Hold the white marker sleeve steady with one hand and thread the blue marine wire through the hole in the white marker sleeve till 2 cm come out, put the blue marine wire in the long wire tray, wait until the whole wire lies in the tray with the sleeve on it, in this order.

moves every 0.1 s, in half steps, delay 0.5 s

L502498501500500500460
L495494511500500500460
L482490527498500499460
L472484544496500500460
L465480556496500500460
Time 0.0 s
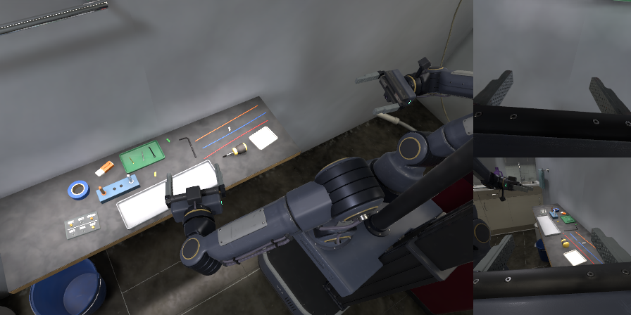C559 R606672411404507473473496596110e688621369 L483677345484525595403512480110e555619307

L461478570496498500460
L462480582494498499460
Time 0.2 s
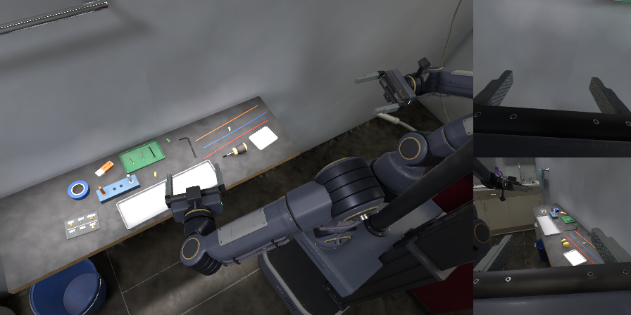C559 R606672411404507473473496596110e688621369 L483677345484525595403512480109e555619307

L469482590492498498474
L475486595491498500500
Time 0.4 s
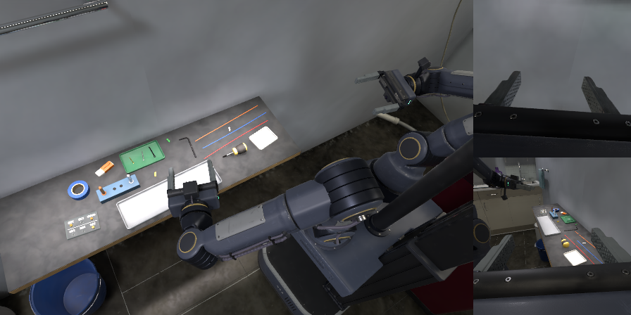C559 R606672411404507473473496596110e688621369 L481676347484526595403512480087e554619307

L485494598489496499500
L495502600487496498500
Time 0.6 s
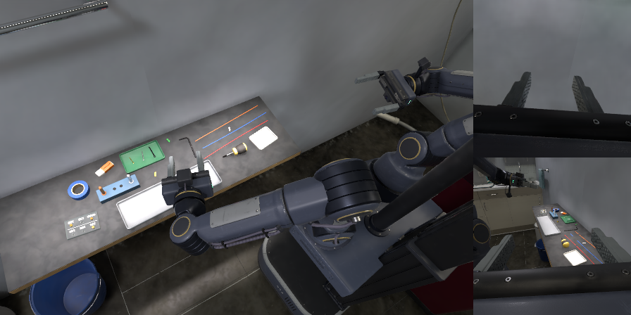C559 R606672411404507473473496596110e688621369 L476674355484528595403512480051e554619307

L508512597485498499500
L518520598483498498500
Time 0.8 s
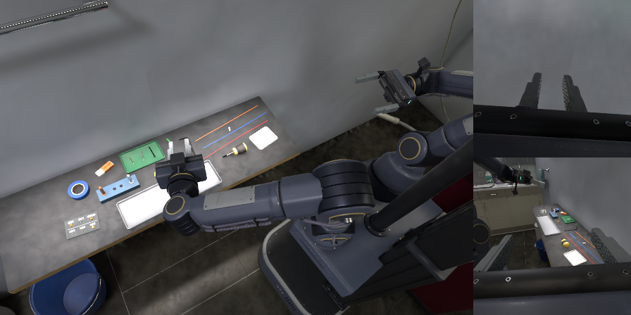C559 R606672411404507473473496596110e688621369 L472672365484530594403512479023e552620307

L528528592483496498500
L539536584481496497500
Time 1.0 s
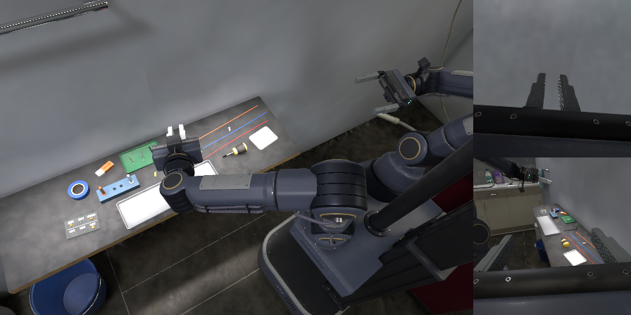C559 R606672411404507473473496596110e688621369 L469671375483534593403511478018e550620307

R503498499 L550544576477496497500
L559552565475496497500
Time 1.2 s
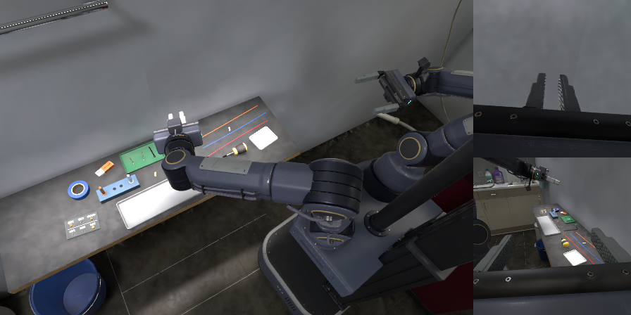C559 R606672411404507473473496596110e688621369 L469671386483539591403511477018e548621308

L566558552475496497500
L572564540473496496500
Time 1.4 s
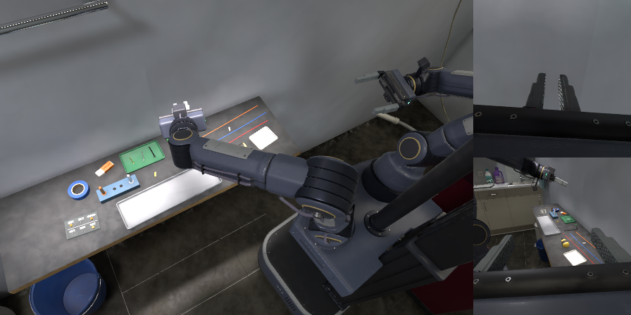C559 R606672411404507473473496596110e688621369 L471674397483544588404510476018e546621309

L574566526472496497500
L575568510470496497500
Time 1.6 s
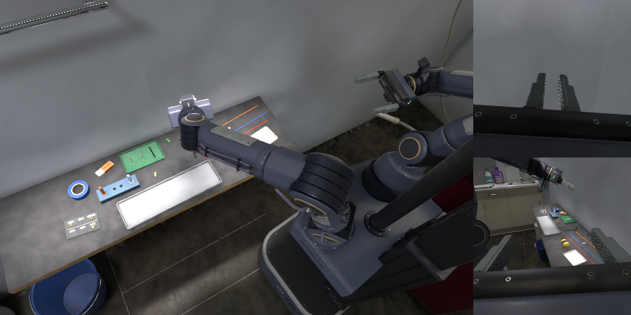C559 R606672411404507473473496596110e688621369 L475678406482551584404510474018e544622311

L572564500473496496500
L557554493477496497500
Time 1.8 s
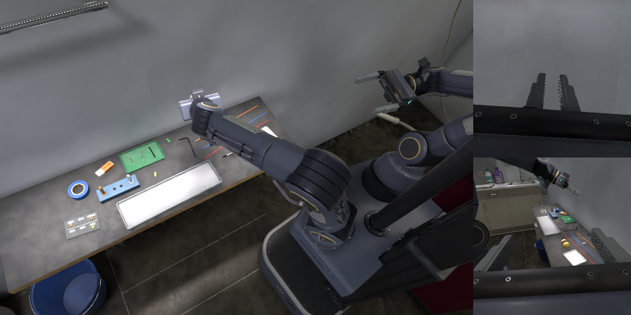C559 R606672411404507473473496596110e688621369 L482685413482559579405508471018e543622313

L548548488479496497500
L545556491482496496500
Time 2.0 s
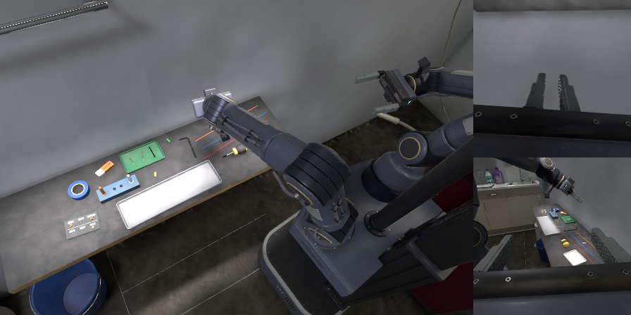C559 R606672411404507473473496596110e688621369 L490692417481567572405507469018e543622315

L542570496481496497500
L531576504485498499500e524496581
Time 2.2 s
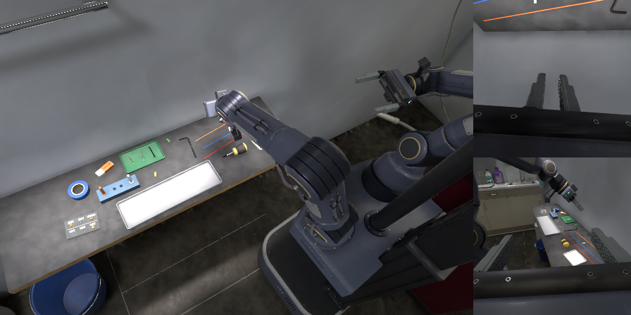C559 R606672411404507473473496596110e688621369 L496697418481573566405505468018e543621318

L513572515491500500500e509506580
L494566517e491514572
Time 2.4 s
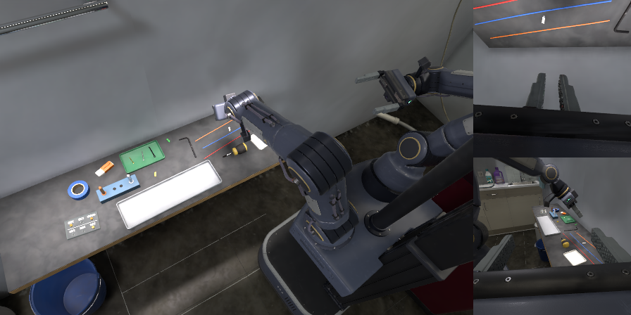C559 R606672411404507473473496596110e688621369 L504705417481580558406502466018e544621320

L489552517e488516556
R501500498 L492536512e489514539
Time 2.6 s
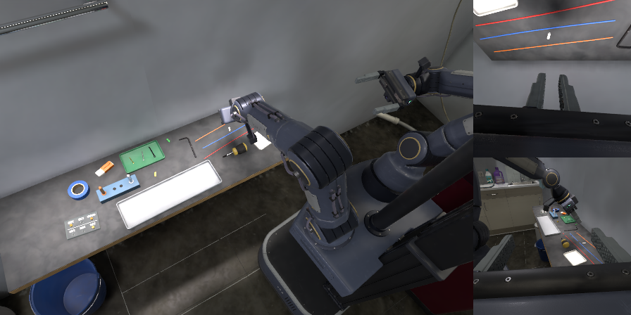C559 R606672411404507473473496596110e688621369 L508712416482584552407502464018e545621324

L497516505
hold
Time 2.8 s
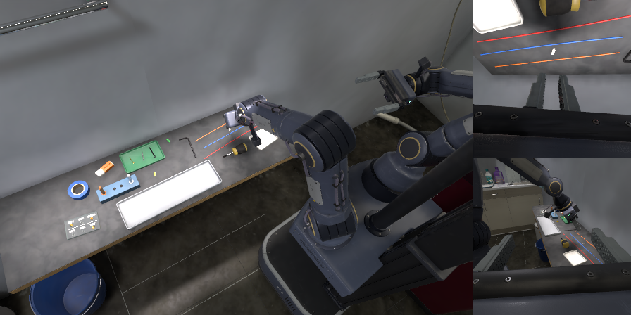C559 R606672411404507473473496596110e688621369 L511720417482586547407500464018e548620332

hold
hold
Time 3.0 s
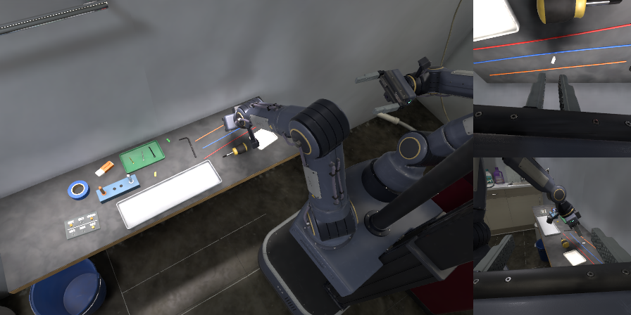C559 R606672411404507473473496596110e688621369 L510727419482587546407500464018e547621340

hold
hold
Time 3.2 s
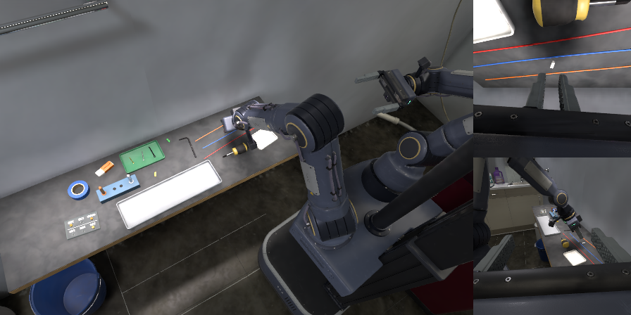C559 R606672411404507473473496596110e688621369 L509730421482587547407500464018e546623345

L502496496
hold
hold
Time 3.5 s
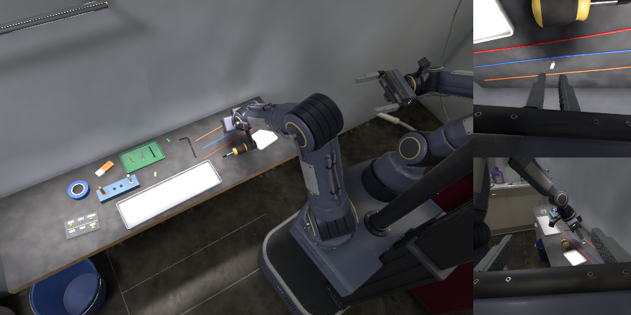C559 R606672411404507473473496596110e688621369 L509731421482587547407500464018e545623346

hold
L495524515
L488546530e479526552
L489544526500502500500e481526547
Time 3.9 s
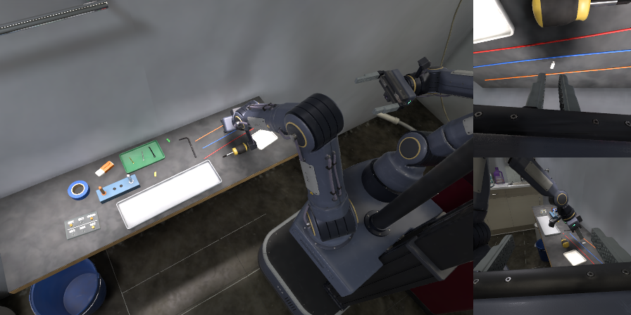C559 R606672411404507473473496596110e688621369 L509730421482587547407500464018e546623345

L496530513e488518530
L497520505
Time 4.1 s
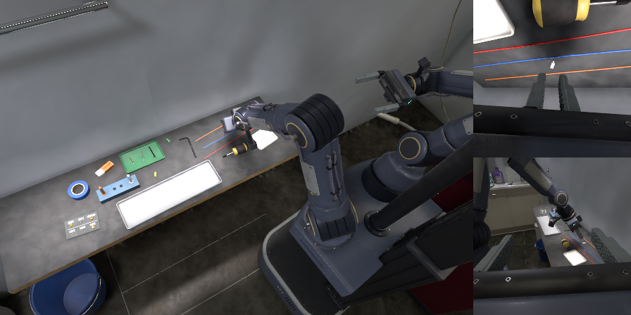C559 R606672411404507473473496596110e688621369 L509730421482586547407500464018e546623345

L499516502
L500508500
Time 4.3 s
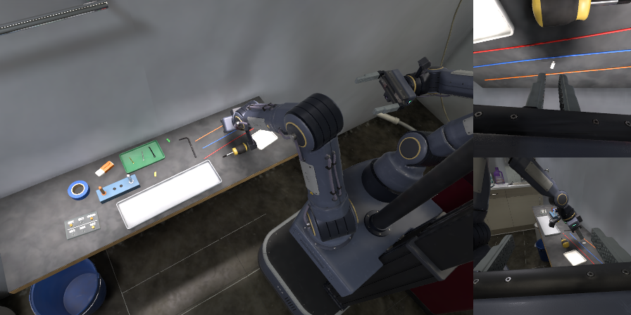C559 R606672411404507473473496596110e688621369 L509731421482586547407500464018e544624347

hold
hold
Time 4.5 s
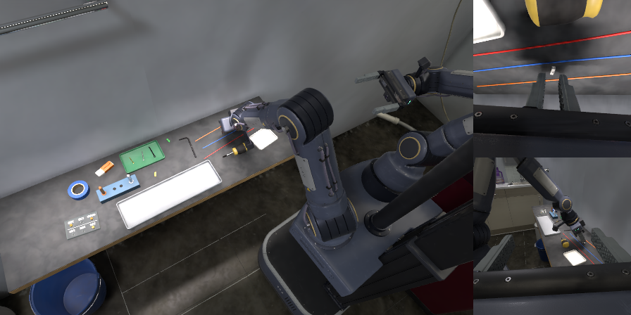C559 R606672411404507473473496596110e688621369 L508738425482587546407500464018e542627353

hold
L500502500500500500489
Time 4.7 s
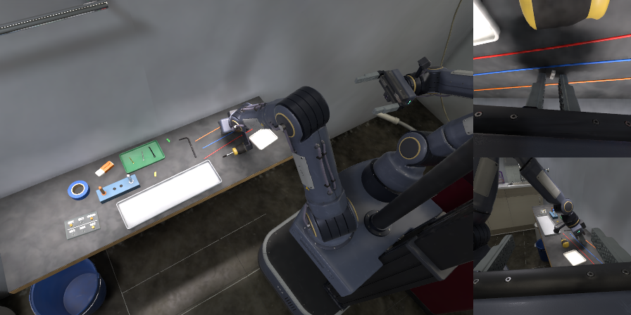C559 R606672411404507473473496596110e688621369 L507740426482587547406500465018e541629355

L500500500
hold
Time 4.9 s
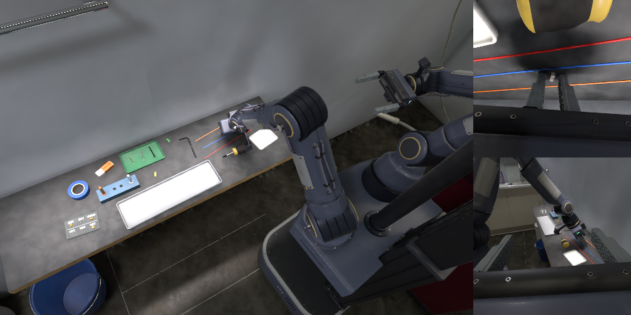C559 R606672411404507473473496596110e688621369 L507741426482586547406500465018e541629355

hold
R500500500501500498460 L501498498
R496506507504500493460 L504480493
R492512516504498487460 L505456489
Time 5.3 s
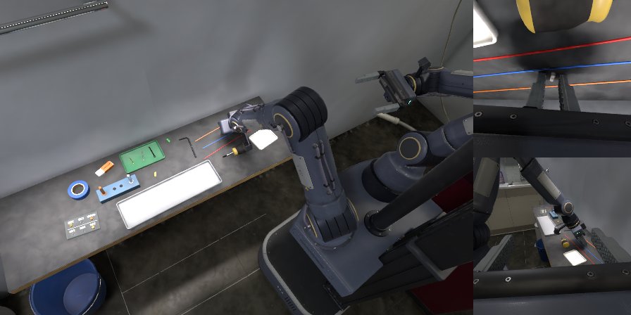C559 R606672411404507473473496596110e688621369 L507741426482586547406500465018e541629355

R486518524507498481460 L507432486
R482522531510498476460 L508422484501502503500
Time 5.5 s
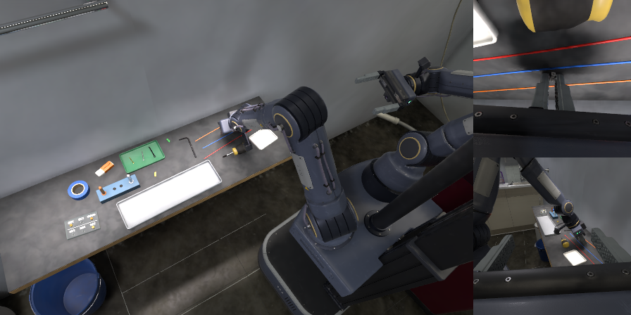C559 R606672411404507473473496596110e688621369 L507741426482587547406500465005e541629355

R481528538511496470460 L508420488505510512500
R480530541510496467460 L507430495510518521500
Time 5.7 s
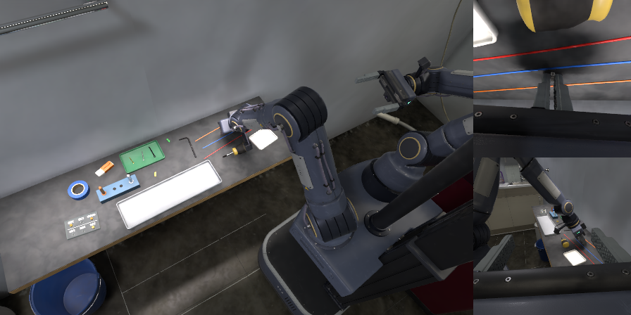C559 R606672411404508473473496596110e688621369 L507741426482587547406500465005e541629355

R478530545511498468467 L507442499512522526500
R478530545512498466500 L507454504513522529500
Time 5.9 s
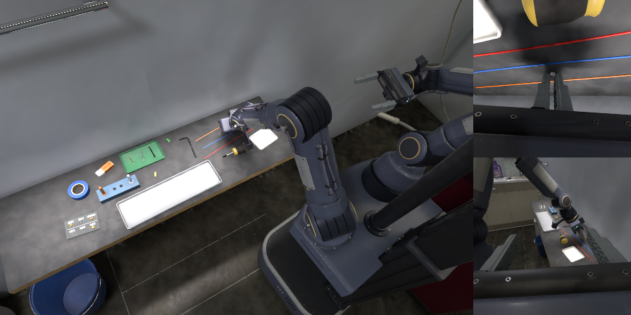C559 R605673413405513473472496596090e688621371 L508736425482586547406500465005e543627353

R481528544512498466500 L506466505514522527500
R480530546512498466500 L506470505514522527500
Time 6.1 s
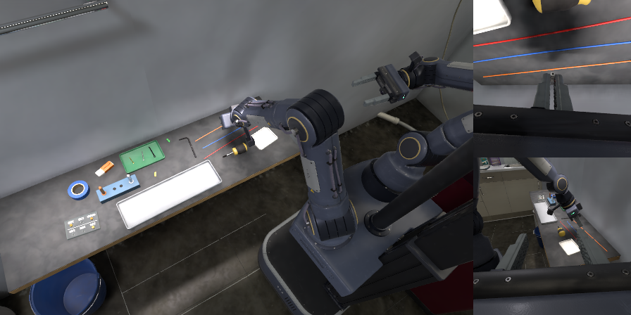C559 R603676417407522472470495595061e688620374 L508728424482586547406499465005e548623347

R480530546514498467500 L506472505514522527500
R480528546514498467500 L507474508514522527500
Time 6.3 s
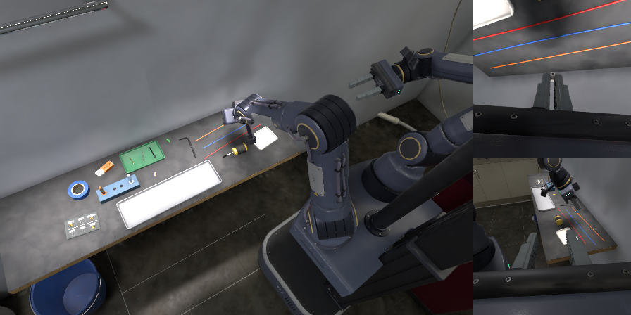C559 R601679421411535471468495595032e687619379 L509720423479583552404493471005e551620341

R481528547512496466500 L507476508512522526500
R481528547512496466500 L507474508512522526500
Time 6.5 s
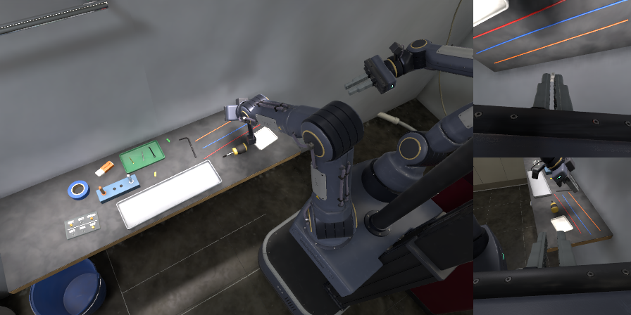C559 R598683426416547472466495594014e686619384 L510715423475578557403484479005e552619337

R481528547512498466500 L508474506514524527500
R482526545512498466500 L509474504514524527500
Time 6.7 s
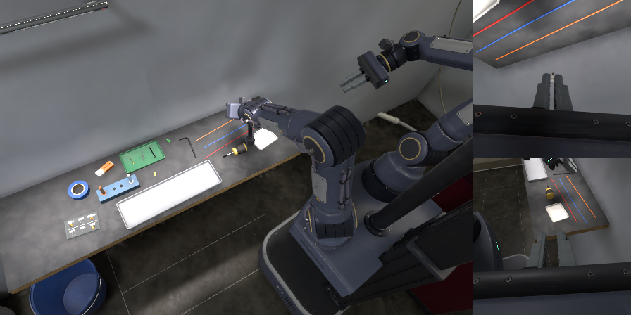C559 R596686431423558474465496593014e684619390 L510712424472572563404476486005e552619333

R483526543512496466500 L508476506514522527500
R484524541511496468500 L512476508514522527500
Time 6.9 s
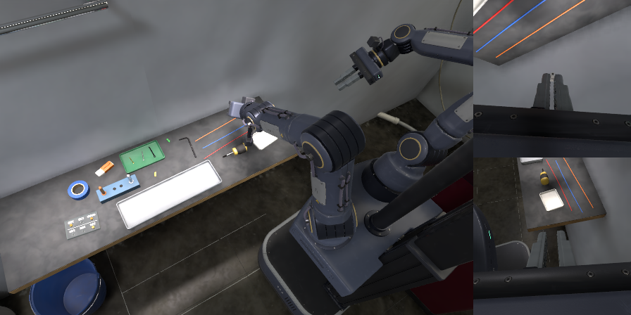C559 R594689436431569476463495593014e683619397 L511709425471566569406467492005e551619330

R487522536512498472500 L510476507514522527500
R490518529509498478500 L511476505514522527500
